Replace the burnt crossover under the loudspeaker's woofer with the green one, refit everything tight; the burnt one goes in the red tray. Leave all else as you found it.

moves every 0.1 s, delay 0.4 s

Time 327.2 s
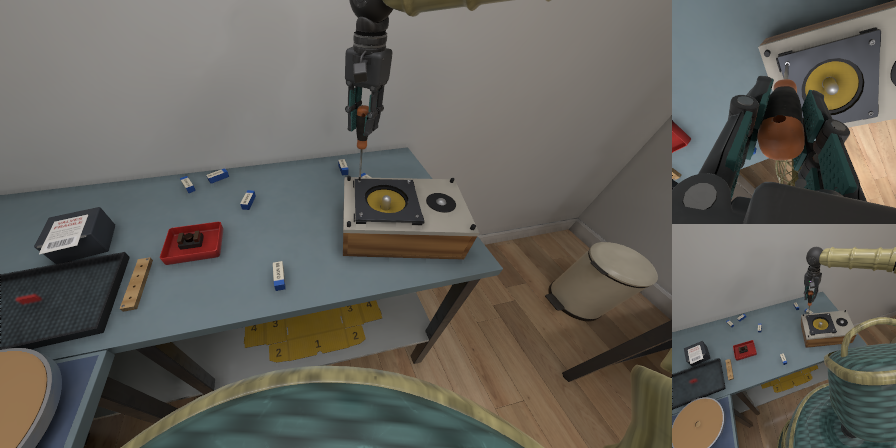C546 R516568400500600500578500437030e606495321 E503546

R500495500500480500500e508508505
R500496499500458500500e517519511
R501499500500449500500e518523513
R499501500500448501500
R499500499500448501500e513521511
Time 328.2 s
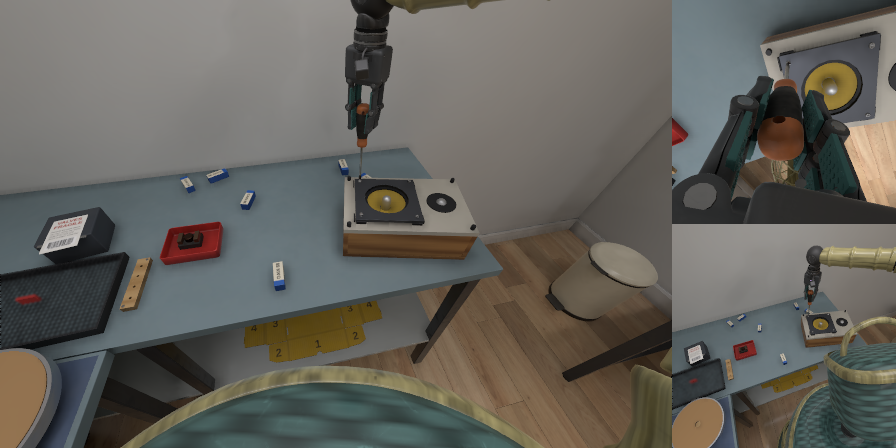C546 R516567399499600500594501466030e610500323 E503546

R500500499500447501500
R500500500500447500500e506519509
R500499500500448500500
R500500500500448500500e504518508
R500500500500447500500
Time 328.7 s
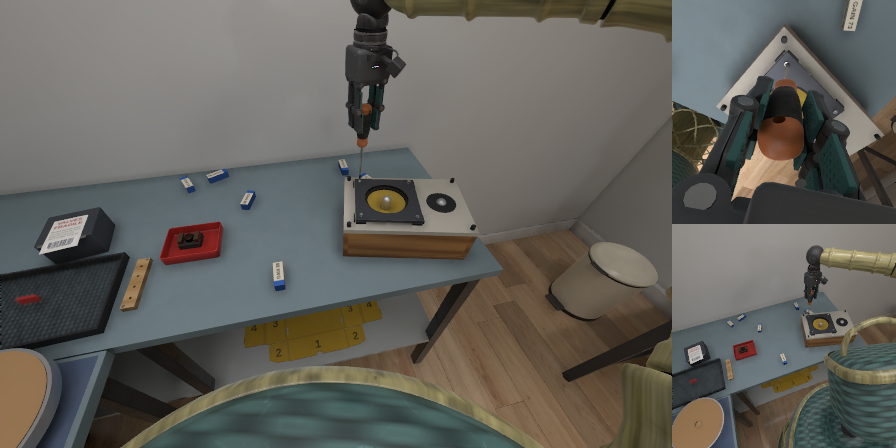C546 R517567399500600500580500560030e614511328 E503546

R501500500499447500500e504517507
R500499500500448500500
R500501500500448500500e503517507
R499500500500448500500
R500500500499448500500e502516507
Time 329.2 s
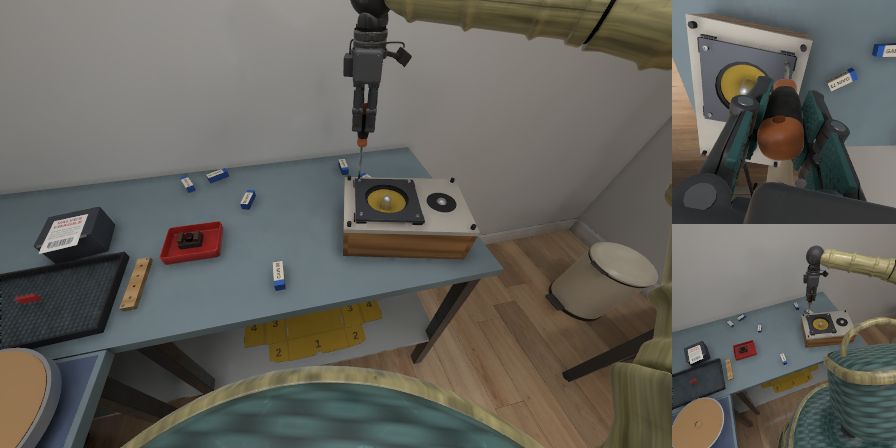C546 R517567399500600500504500600030e616518332 E503546

R499499500500448501500
R499500500500448501500e502515505
R500500500500447500500
R500501501500451500500e500513505
R499503500500469500500
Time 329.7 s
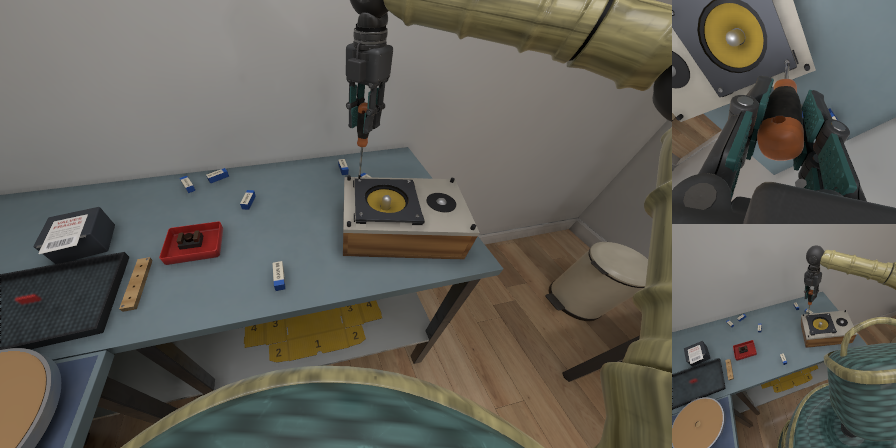C546 R517567399501600500413501550030e617528336 E503546

R499507500500489500500
R500505500
hold
hold
R499503500499522500500e500498499
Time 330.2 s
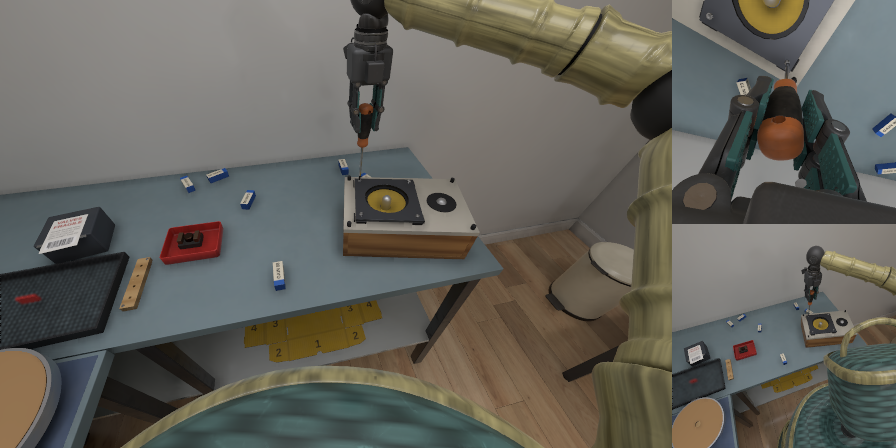C546 R517568400501600501403501476030e618533338 E503546

R499503499500544500500
R499503499500553500500e500489496
R499503499500553500500
R499503500499554500500e499489496
R499503500500554500500
